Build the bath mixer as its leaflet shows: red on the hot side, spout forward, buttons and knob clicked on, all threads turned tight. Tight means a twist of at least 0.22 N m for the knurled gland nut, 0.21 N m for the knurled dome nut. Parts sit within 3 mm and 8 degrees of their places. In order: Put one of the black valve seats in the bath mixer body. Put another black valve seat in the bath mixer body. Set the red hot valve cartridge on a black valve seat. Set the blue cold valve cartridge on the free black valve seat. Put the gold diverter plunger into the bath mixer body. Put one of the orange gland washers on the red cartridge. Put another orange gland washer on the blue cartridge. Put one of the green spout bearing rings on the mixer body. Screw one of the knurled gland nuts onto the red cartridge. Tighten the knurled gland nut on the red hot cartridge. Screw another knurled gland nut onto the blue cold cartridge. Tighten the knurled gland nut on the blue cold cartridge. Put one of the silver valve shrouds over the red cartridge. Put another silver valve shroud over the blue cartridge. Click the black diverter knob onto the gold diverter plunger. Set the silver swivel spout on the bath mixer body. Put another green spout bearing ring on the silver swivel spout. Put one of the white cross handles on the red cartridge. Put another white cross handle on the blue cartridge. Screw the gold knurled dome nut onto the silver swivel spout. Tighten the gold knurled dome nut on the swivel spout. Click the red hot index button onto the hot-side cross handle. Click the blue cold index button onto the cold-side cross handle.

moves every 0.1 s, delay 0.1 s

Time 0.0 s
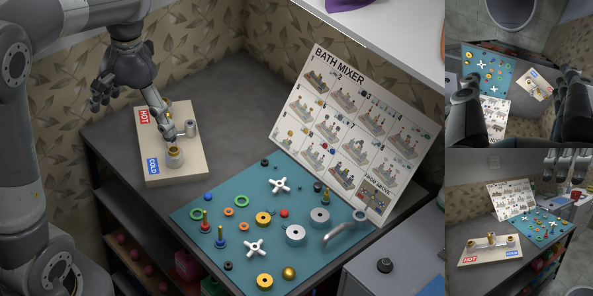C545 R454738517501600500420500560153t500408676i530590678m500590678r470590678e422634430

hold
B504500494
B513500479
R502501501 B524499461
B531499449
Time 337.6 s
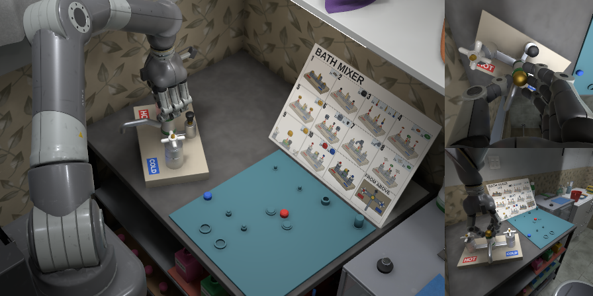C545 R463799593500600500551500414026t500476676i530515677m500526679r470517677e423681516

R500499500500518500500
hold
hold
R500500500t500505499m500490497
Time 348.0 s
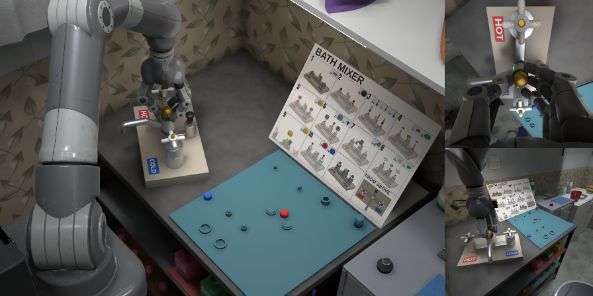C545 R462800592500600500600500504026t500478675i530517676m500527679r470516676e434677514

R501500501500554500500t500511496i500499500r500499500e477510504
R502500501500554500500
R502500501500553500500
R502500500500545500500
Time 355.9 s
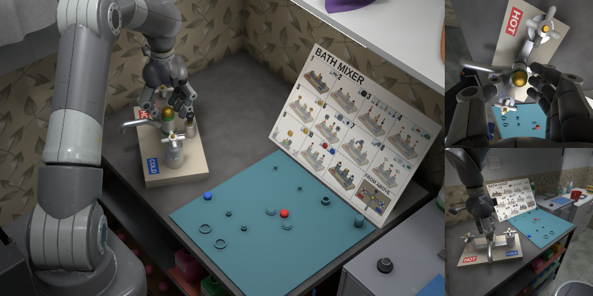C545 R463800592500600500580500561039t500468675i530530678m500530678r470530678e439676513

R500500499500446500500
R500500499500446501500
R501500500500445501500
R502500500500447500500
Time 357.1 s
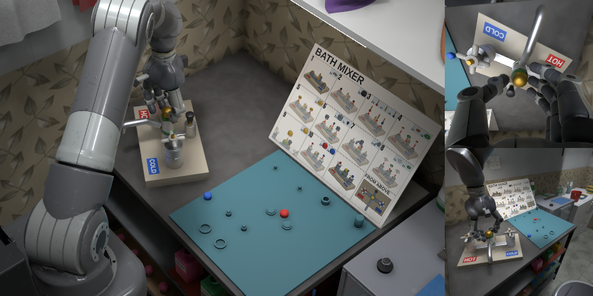C545 R463800592500600500446500584032t500471676i530525679m500526679r470526679e455676510

R500500499500501500500t500507497i500497498m500497498r500498498
R501500499t500509496i500497498m500495498r500498498
R501499500500503500500t500510497i500495499m500493499r500496499
R500499500500514500500t500509497i500495499m500491498r500495499
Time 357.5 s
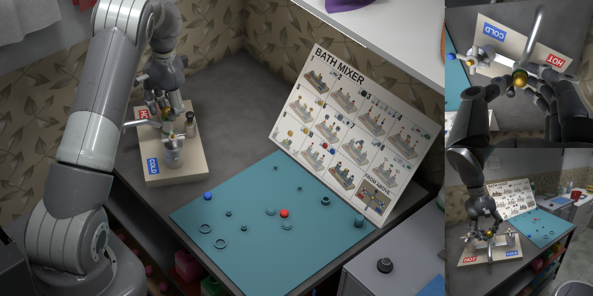C545 R464800592500600500448500586027t500477674i530521677m500526678r470522677e455676510

R499499500500527500500i500496499m500490497r500496499e487498503
R499499500500541500500t500509497m500489497r500497499
R499499500500550500500i500498500r500498500
R499499500500554500500
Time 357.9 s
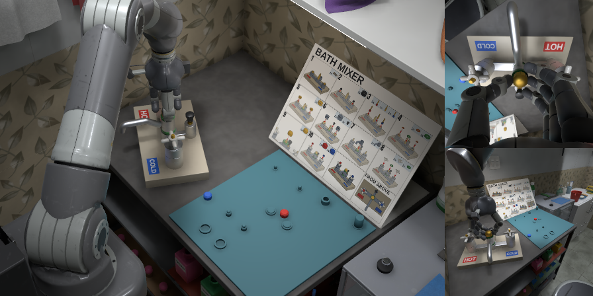C545 R463800592500600500494500600026t500477674i530518676m500526678r470519676e450675511

R499499500499555500500r500499500
R499499500499554500500i500499500r500499500
R500499501500554499500
R500499501500555499500r500499500
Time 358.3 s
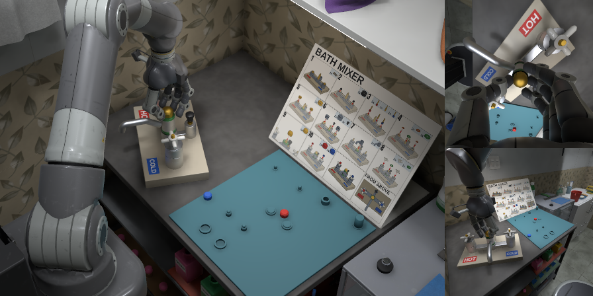C545 R463800592500600500578500563026t500477674i530516676m500526678r470517676e440676513

R500499501500555500500
R500499501500555500500
R500499501500555500500
R501499501500554500500
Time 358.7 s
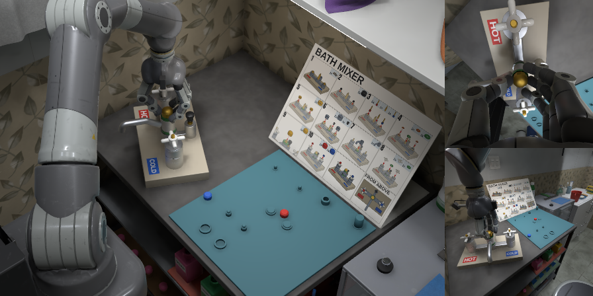C545 R463800592500600500600500493026t500477674i530516676m500526678r470517676e434678514

R501499501500554500500
R501499501499555500500
R501499500499553500500t500510497i500499500m500488497
R501499500500545499500
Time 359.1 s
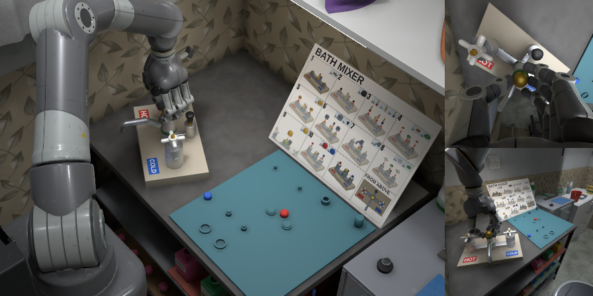C545 R463800593499600499553500415026t500477674i530516676m500526678r470517676e424682517

R501499500500535499500
R500499499500519500500m500487496r500499500
hold
R500499499
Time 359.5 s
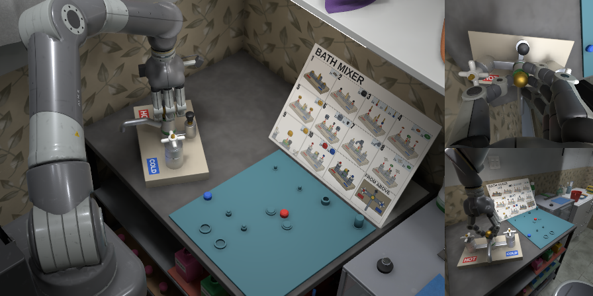C545 R463800593500600500523500403026t500478674i530515676m500527679r470516676e421684517

R500499499500500500500
hold
Rt500507498m500490497
Rt500502499m500496499
Rt500499500i500501500m500501500r500501500
Rt500498500i500502500m500502500r500503500
R500499500500497500500t500497500i500504500m500503500r500504500
R500500500499486500500t500496500i500505500m500504500r500505500
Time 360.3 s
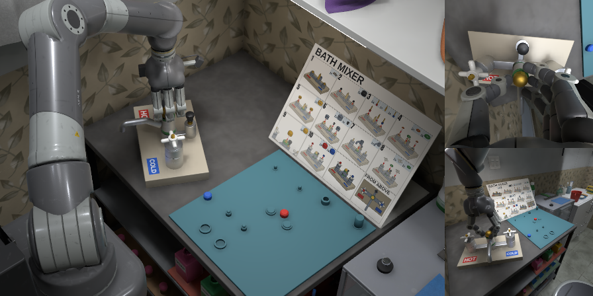C545 R463800593500600500523500403030t500475675i530516676m500528679r470517676e421684517

R500500499498472499500t500493500i500510501m500505499r500509501
R499500499498459498500t500495501i500510502m500501500r500509502
R499499500498450498500t500496501i500508502m500499500r500507502
R499499499497446497500m500498500r500504501
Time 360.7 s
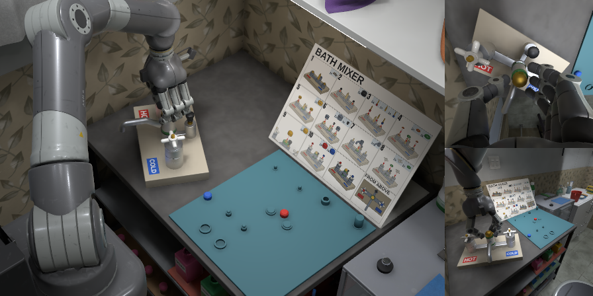C545 R463800593503600497575496433039t500469676i530528678m500532678r470528678e425682517

R500499498498445497500e506491495
R499499498499446497500i500501500
R500499498500446497500i500501500r500501500
R501500498500446499500
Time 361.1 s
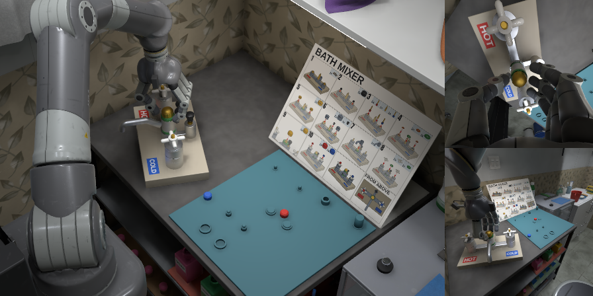C545 R463800592509600500600491502039t500468676i530529678m500531678r470529678e427679515

R501500498500446500500
R501500498500447500500
R501499499500448501500
R502499499500449501500
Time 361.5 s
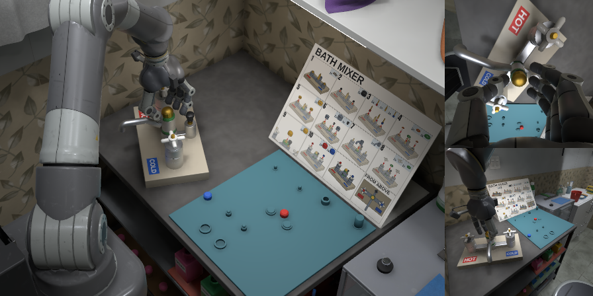C545 R463800592507600507565490575039t500468676i530530678m500531678r470530678e437673511

R502499499500450501500
R501500499500450501500
R501500500500451501500
R502500500500455501500
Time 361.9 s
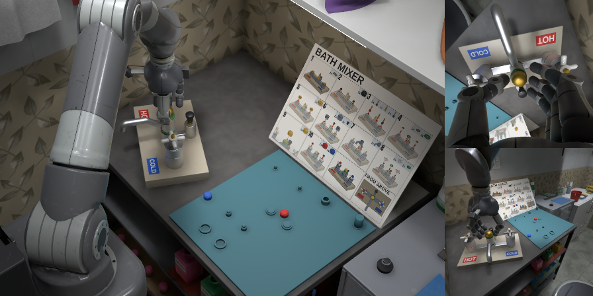C545 R463800592500600509493491599039t500468676i530530678m500531678r470530678e450671508

R502500500500461500500
R501500500500474500500
R500500500500489501500
R500500500
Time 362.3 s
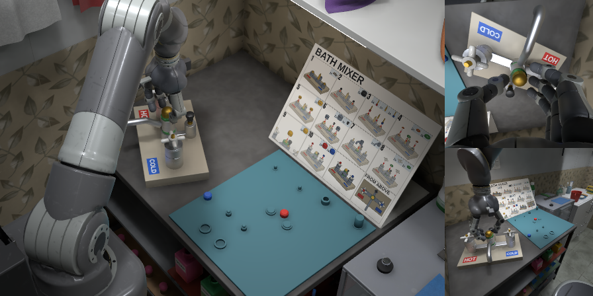C545 R464800592495600508447491584039t500468676i530530678m500531678r470530678e459673507

hold
hold
Rt500508500i500492500m500491500r500492500
Rt500512500i500488500m500487500r500488500
Rt500512500i500488500m500487500r500488500
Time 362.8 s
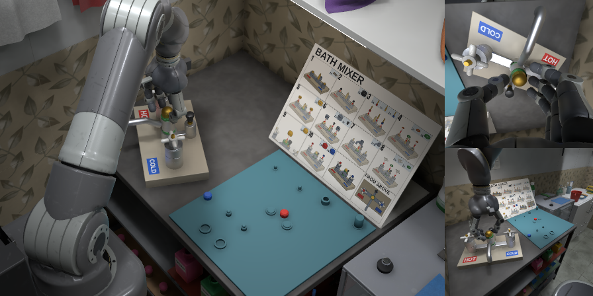C545 R464800592494600508447490584036t500470676i530528678m500529678r470528678e460673507

Rt500502499i500500499m500497498r500500499
R500500499500501500500t500512495i500498498m500492496r500498498
R500501500500503500500t500523489i500493496m500485494r500493496
R499500500500513500500t500528486i500488495m500481493r500488495
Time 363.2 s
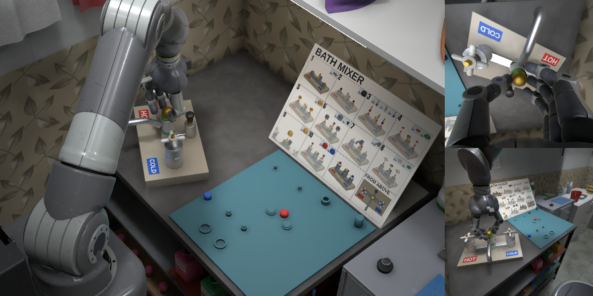C545 R464800592494600508447490584027t500476676i530520677m500526679r470520677e460673507

R499499500500525500500t500526487m500480493
R498498501501537499500t500525488i500493498m500476492r500493498
R497497501501546499500t500524489m500474492
R497497502500550499500
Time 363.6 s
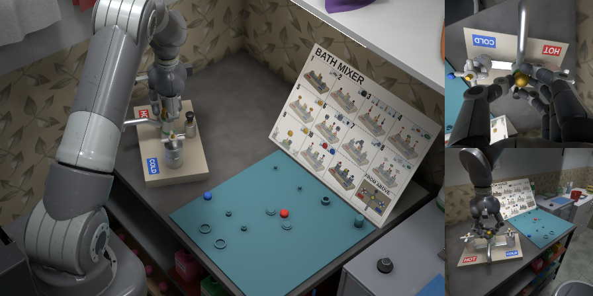C545 R464801591498600509480490598024t500481674i530508672m500528679r470509672e455671507

R497497503500551500500m500473491
R498497503501551499500i500499500m500472491r500499500
R499497504501551499500
R500497504500551500500
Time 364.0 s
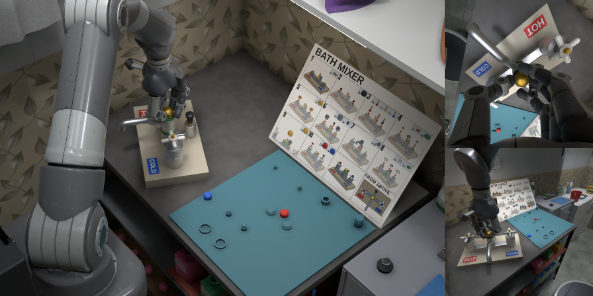C545 R462801591505600508554490584024t500482674i530506672m500528679r470506672e441671509

R501497504500551500500
R501497504500551499500
R502497504500549499500
R503497503500540500500e482513507
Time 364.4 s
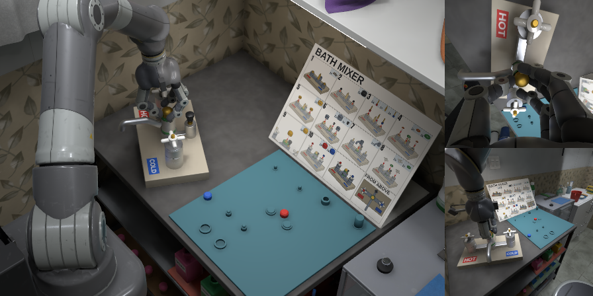C545 R462801592510600502597490522024t500482674i530506672m500528679r470506672e430675513

R503497502501530500500
R503496502501525500500i500499500m500471490r500499500
R504496502500525500500
R504496503500525499500
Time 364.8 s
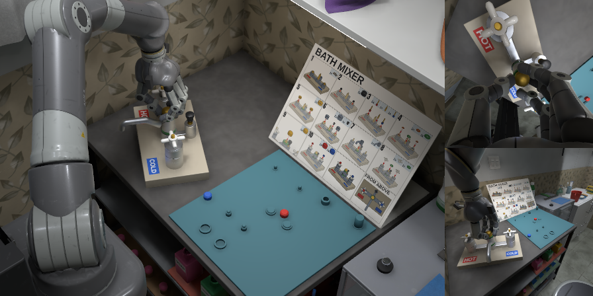C545 R461801592509600497596490473023t500482674i530505672m500529680r470506672e424680516

R504496503501525499500
R505496503501525500500
R505496502500525500500t500523490i500499500m500469489
R505496502500526500500
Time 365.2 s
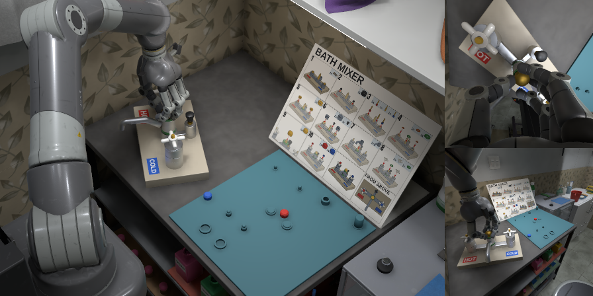C545 R461801592508599494579490440024t500482674i530505672m500529680r470505672e421684518

R504496500501525500500
R506496501501518500500
R506496501500512500500
R507496500500510499500
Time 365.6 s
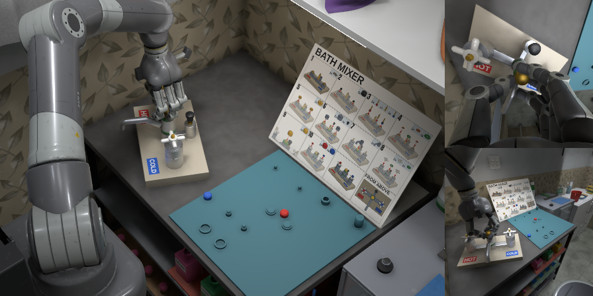C545 R461801593505600491555490417022t500483674i530503672m500528680r470505672e420688519

R507496500501509499500m500469488
R507496500501509499500
R507496500500510499500
R507496500500510499500
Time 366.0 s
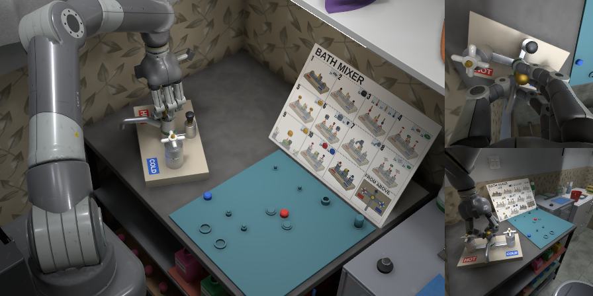C545 R461801593504600491544490411022t500483674i530502671m500528680r470505672e420689520

R507496499500510500500
R507496499500510499500
R507496499500510499500
R507496499500510499500
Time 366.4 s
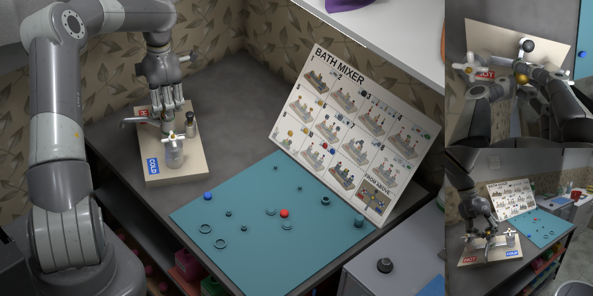C545 R461801593503600490533490406022t500483674i530502671m500528680r470505672e420690520

R507496498500510499500i500503501m500468487
R507496498
hold
hold
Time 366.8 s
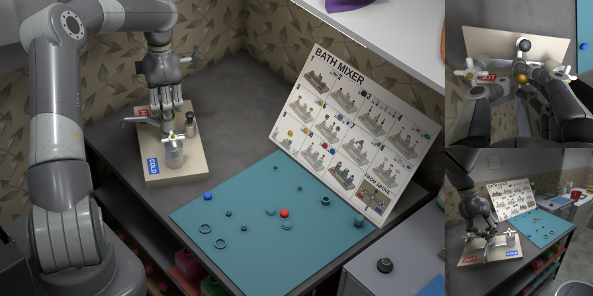C545 R461801594502600490525490404022t500483674i530501671m500528680r470505672e419690520

R501499499500500500500t500522490i500505502m500467487
hold
hold
hold
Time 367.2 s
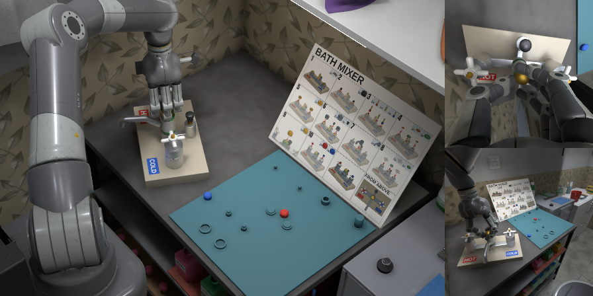C545 R461801594502600490526490404022t500483674i530501671m500529680r470505672e420690520

R500500500500500500500
hold
hold
hold
R504498498500503500500t500514494i500503502m500476492
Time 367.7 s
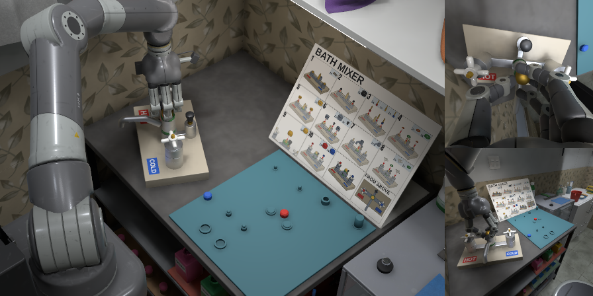C545 R461801594502600490527490404022t500484674i530502671m500529680r470505672e420690520

R506497497500504499500t500504498i500501500m500492498
R507497497t500499500m500501500r500501500
R506497498500502499500t500499500i500503501m500502500r500503501
R506497498t500498499i500505501m500504499r500504500
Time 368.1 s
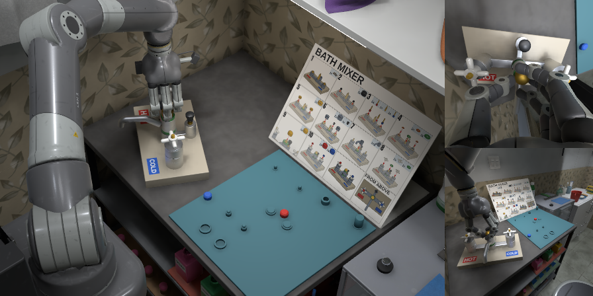C545 R462801594502600490525490404025t500481675i530501670m500529680r470505672e419690520

R504499498500499500500t500498499i500507501m500504499r500506501
R502500498500488500500t500490500i500519504m500506499r500517503
R500500498500476500500t500489500i500520505m500501499r500518504
R499499498500464500500t500489500i500517505m500497499r500515504
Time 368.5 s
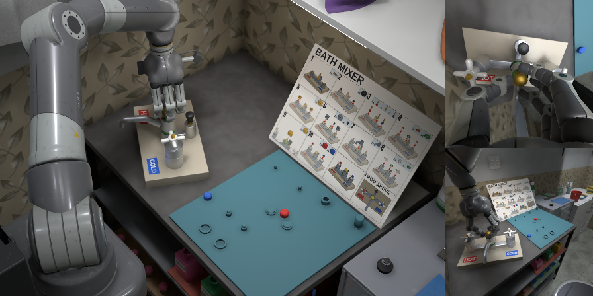C545 R463800593503600491531490405036t500475675i530511672m500534679r470513674e420689520

R499499499501455500500t500496500i500510503m500495499r500509502
R499500499501452499500t500500501i500506502
R499499499500454499500r500503501
R499499499500461500500
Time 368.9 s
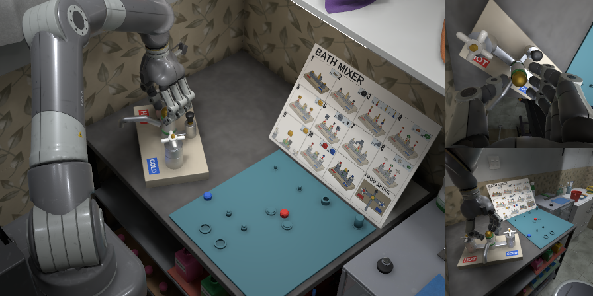C545 R463800592508600495582490443041t500467675i530528677m500531678r470529677e422683517

R500500499500469500500
R501499499500483500500
hold
hold
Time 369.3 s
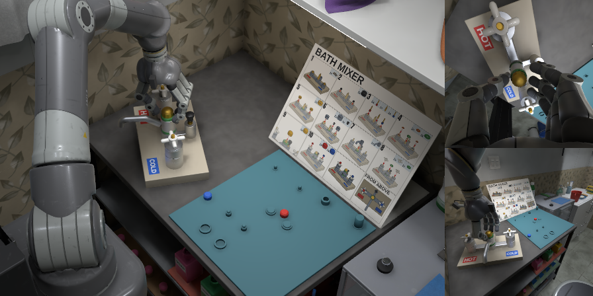C545 R463800592510599499599490487040t500468676i530529678m500531678r470530678e426679515

R500500500
hold
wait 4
Rt500509500i500492500m500492500r500492500
Rt500513500i500488500m500488500r500488500
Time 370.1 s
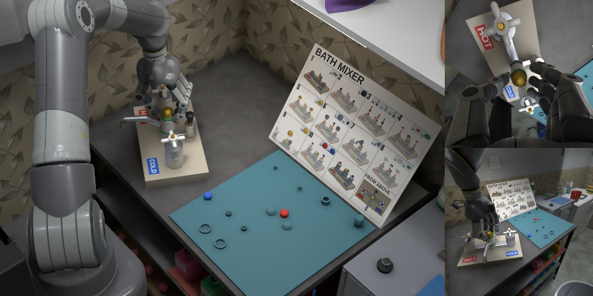C545 R463800592510599499598490486040t500468676i530529678m500531678r470530678e426679515

Rt500513500i500488500m500488500r500488500
Rt500502499i500500499m500498499r500500499
R501500500t500512494i500498498m500492496r500498498
Rt500523488i500493496m500486494r500492496
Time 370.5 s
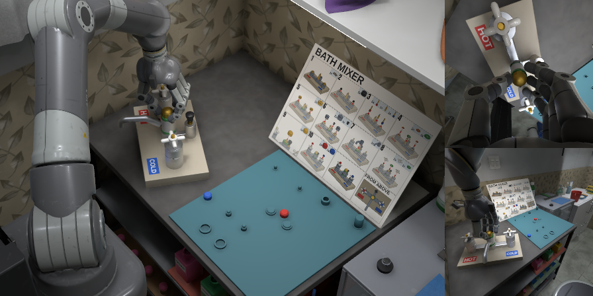C545 R463800592510599499598490486028t500475677i530520677m500526679r470520678e426679515

Rt500529485i500488495m500482493r500488495
R502499500500502500500t500527487
R503498500500510500500t500526488i500494498m500478493r500494498
R504497500500518500500i500497500m500476493
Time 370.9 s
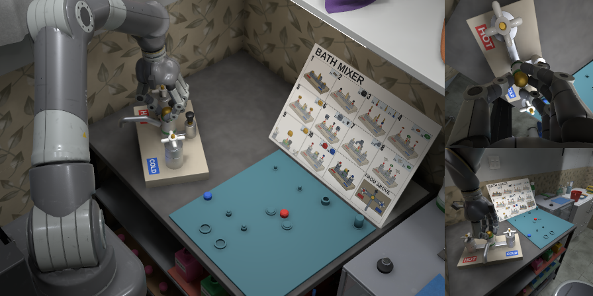C545 R462801592510600498598490483025t500480674i530509673m500528678r470510673e425680515

R504498500500522500500
R505498500500522500500t500524489m500475492
R506497501500517500500t500524489i500498500m500473491r500499500
R506497501500511500500
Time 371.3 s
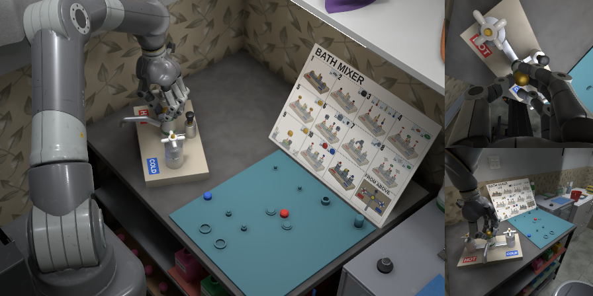C545 R461801592509600495590490458025t500481674i530507673m500529679r470507672e423682517

R505497500500509499500r500498500
R505497500501508499500
R505497500501508499500m500472490
R506497500500510499500t500523490
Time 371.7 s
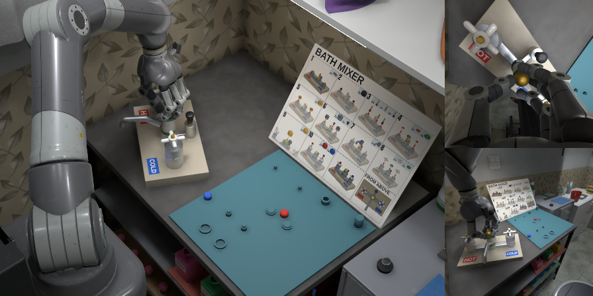C545 R462801593508600494583490444024t500482674i530505673m500529679r470506672e422684517

R506496501500515500500
R506496501500520500500
R506497501500523499500
R506497500500523499500
